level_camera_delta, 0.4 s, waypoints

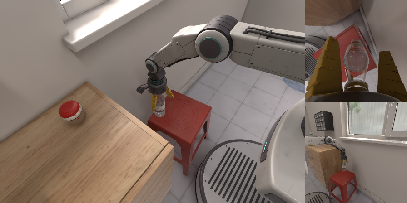R -24 636 486, -1 100 1, -62 -1 78, 101. Camera 1211, -7 80 60, 100 9 0

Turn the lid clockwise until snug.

R499502501500498500500
